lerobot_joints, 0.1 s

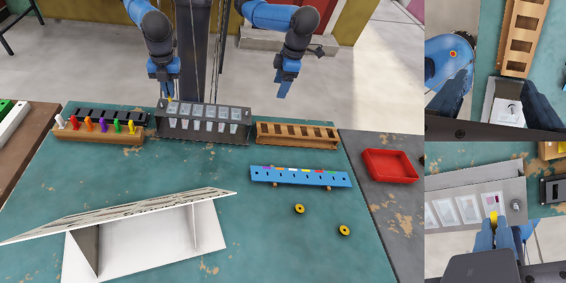R joints -25 3 101 5 -101 27, 419 -35 167, 0 10 -100, -2 -100 -10, 8. L joints 23 -5 115 0 -110 -115, 373 343 195, 0 1 -100, 100 -3 0, 72. Torso joints 845. Base. Camera 1032 87 692, -62 4 -78, -3 100 8
{"right_j1.pos": -25.2, "right_j2.pos": 3.1, "right_j3.pos": 100.9, "right_j4.pos": 5.0, "right_j5.pos": -101.5, "right_j6.pos": 27.3, "right_grip.pos": 9, "left_j1.pos": 23.3, "left_j2.pos": -4.7, "left_j3.pos": 114.7, "left_j4.pos": -0.3, "left_j5.pos": -109.8, "left_j6.pos": -115.2, "left_grip.pos": 77, "t1.pos": 845.0, "forward.pos": 0.0, "left.pos": 0.0, "turn_left.pos": 0.0}

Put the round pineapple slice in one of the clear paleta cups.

{"right_j1.pos": -31.4, "right_j2.pos": 7.1, "right_j3.pos": 95.9, "right_j4.pos": 5.4, "right_j5.pos": -99.4, "right_j6.pos": 33.5, "right_grip.pos": 8, "left_j1.pos": 23.4, "left_j2.pos": -4.7, "left_j3.pos": 114.7, "left_j4.pos": -0.2, "left_j5.pos": -109.8, "left_j6.pos": -115.2, "left_grip.pos": 77, "t1.pos": 845.0, "forward.pos": 0.1, "left.pos": 0.0, "turn_left.pos": 0.0}
